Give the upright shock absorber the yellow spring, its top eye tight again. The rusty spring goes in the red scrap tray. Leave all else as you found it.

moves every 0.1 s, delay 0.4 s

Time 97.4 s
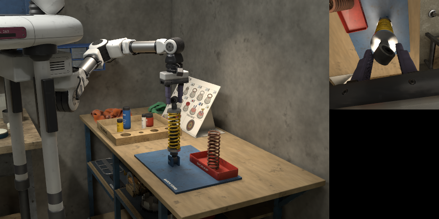C515 R515601638500600500422500438043e435550680

R500500500499440499500e501506502
R500499500500440499500e500498499
R500500500500440500500e500500500
R500500500500440500500e500498499
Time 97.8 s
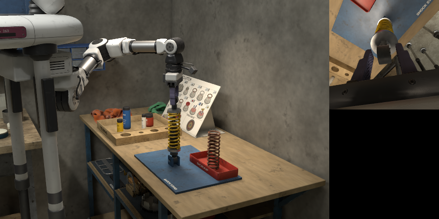C515 R515601638500600500494500400043e435551680

R500500500499440500500e501502501
R500500500500440499500e500500500
R500500500500440499500e499497499
R500501500500440500500e501499499
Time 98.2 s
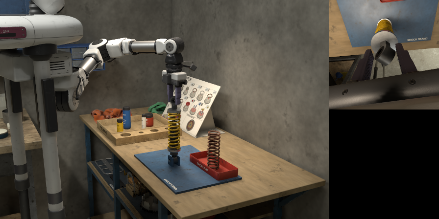C515 R515601638500600500570500429043e435551680

R500500500499440500500
R500500500499440499500e496487495
R500499500500444499500e496488496
R500500499500464500500
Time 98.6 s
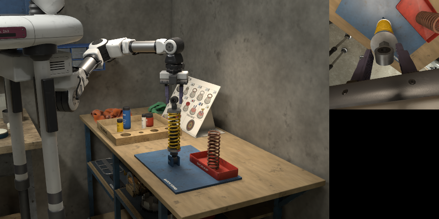C515 R515601638500600500600500505043e435550680

R500500500499485500500
hold
R500500500500500500469
hold
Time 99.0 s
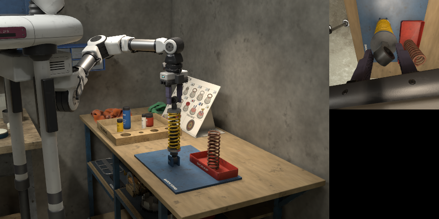C515 R515601638500600500572500569043e434546678

hold
hold
hold
hold
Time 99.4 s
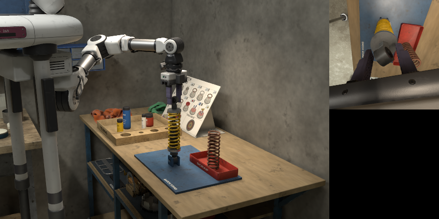C515 R515601638500600500570500571043e434546678

hold
hold
hold
hold
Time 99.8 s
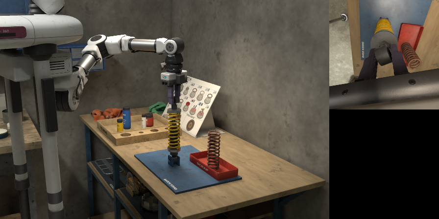C515 R515601638500600500570500571021e434546678

R500500501500523500500
R500500501500546500500e505519507
R500500501501559500500
R500500500501560500500
R500500500501560500500e507521505
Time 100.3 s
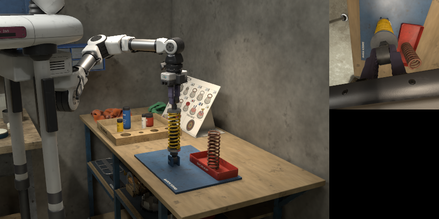C515 R515601638500600500577500564021e434547679

R500500500501560500500
R500500501501560500500
R499500501501560500500e500502501
R499500501501560500500
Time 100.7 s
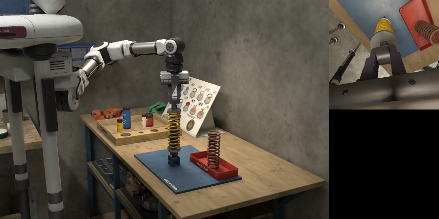C515 R515601638500600500599500486021e437556682

R499500501501560500500e498495499
R499500501501560500500e499500500
R499500501501560500500e500501500
R499500501501560501500e499498500
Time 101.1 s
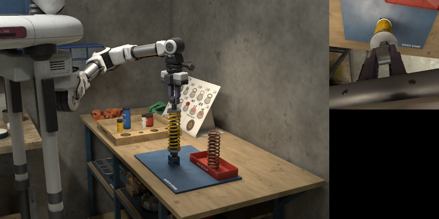C515 R515601638500600500556500417021e438560682

R499500501501560501500
R499500501502560500500e498494499
R499500501502560500500
R499500502502560500500e500500500
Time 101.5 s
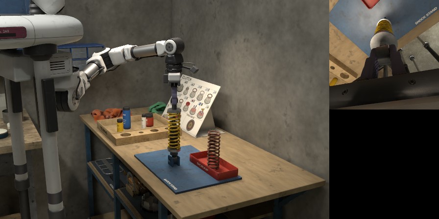C515 R515601638500600499476499403021e438560682

R499500502502560500500e499497499
R499500502502560500500
R499500502502560500500e498494499
R500500502501560500500
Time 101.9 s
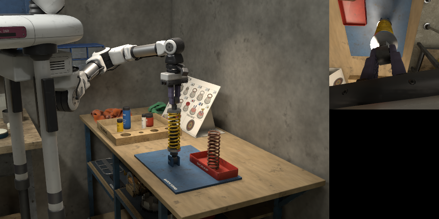C515 R515601638500600499412500453021e438561683

R500500502501560500500e500500500
R500500502501560500500e499497499
R500500502501560500500
R500500502501560500500e498495499
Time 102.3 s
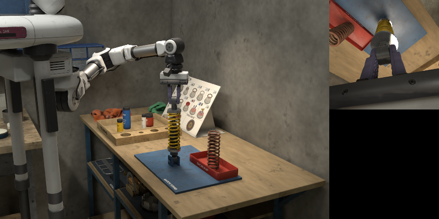C515 R515601638500600499406500534021e438560682

R500500502501560500500e499498500
R500500501501560499500
R500500501501556499522
R500500501501537500500
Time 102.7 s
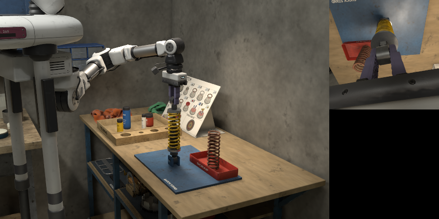C515 R515601638499600499463501593021e438560682

hold
hold
R500500500500500499500
hold
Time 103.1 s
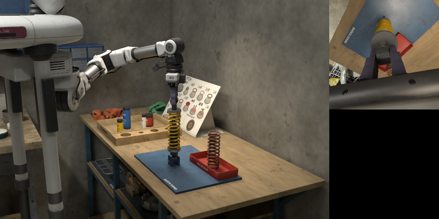C515 R515601638499600500533501594028e440564683

R500500500500496500500
R500500500500478500500
R500500500500458500500
R500500500500447500500
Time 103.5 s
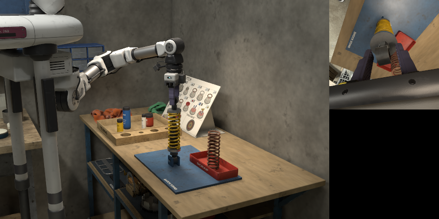C515 R515601638500600500536500593043e439564683

R500500500499444499500
R500500500499444499500e492480496
R500500500499444500500
R501499500500444500500
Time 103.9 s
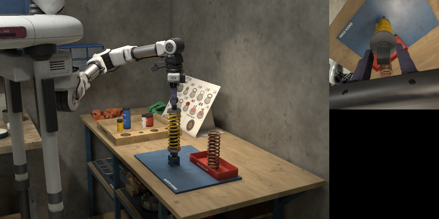C515 R515601638500600500489500599043e438560682

R501500500500447499500e497488496
R500500500500465499500
hold
hold
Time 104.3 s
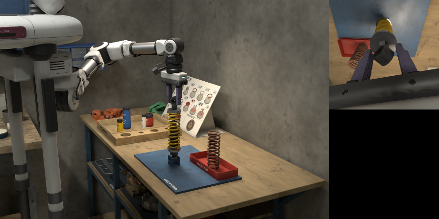C515 R515601638500600500422500562043e436552680

R500500500500500500477
hold
hold
hold
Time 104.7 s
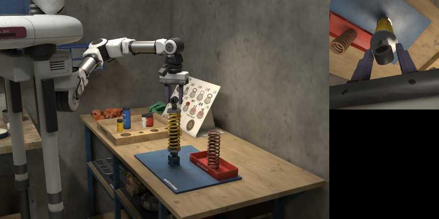C515 R515601638500600500407500536043e435550680

hold
hold
hold
hold
R499500500500518501500
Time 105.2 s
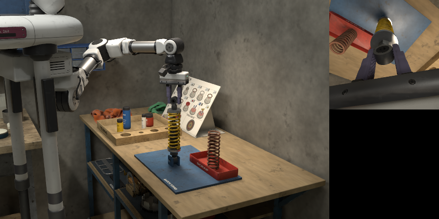C515 R515601638500600500406500535031e435550680

R499500500500537501500
R499500500500547501500
R499500500500546501500
R499500500501540501500
R499500500501533501500
R499500500500521500500
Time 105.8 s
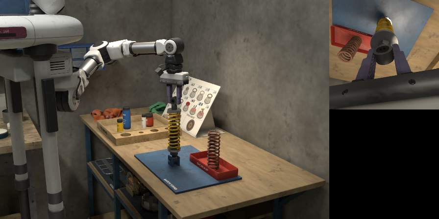C515 R515601638501600500428501569031e436555681

hold
R499500501
hold
hold
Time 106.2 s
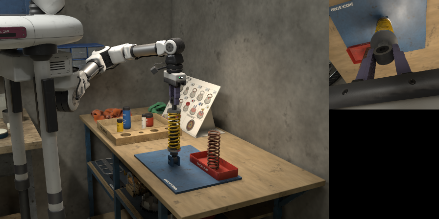C515 R515601638500600500463500593031e438559682

R499500501501503501513
hold
hold
R499500501500503500500
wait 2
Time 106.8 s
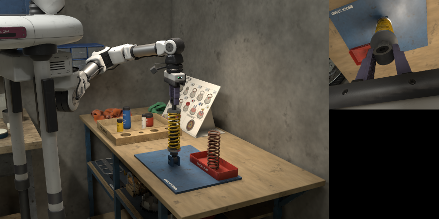C515 R515601638500600500464500593032e438559682

R500495499
R500484499
R499471499500500500525
R497461499
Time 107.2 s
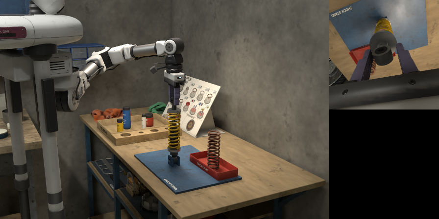C515 R515601638500600500466500594045e438559682

R490460496
R479464492
R473475490
R474487490
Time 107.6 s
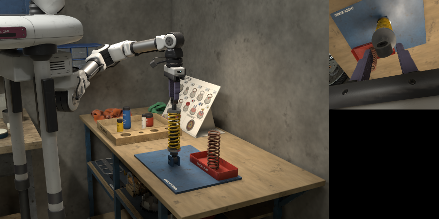C515 R514591638500600500466500594045e438555681

R482496493
hold
hold
R500501500
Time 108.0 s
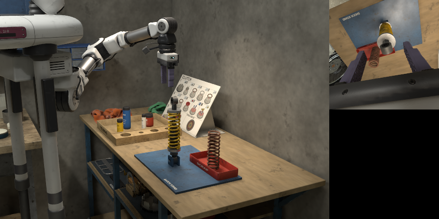C515 R505580635500600500466500594070e433549680

hold
hold
hold
hold
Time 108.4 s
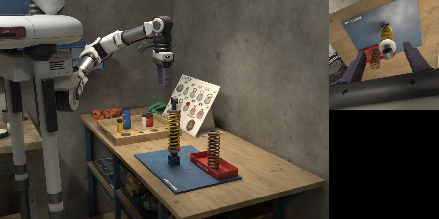C515 R503580634500600500466500594070e432549680

hold
hold
hold
hold
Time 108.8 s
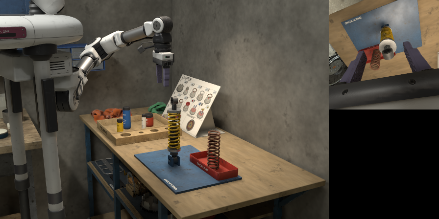C515 R503580634500600500466500594070e431549681

hold
hold
hold
hold
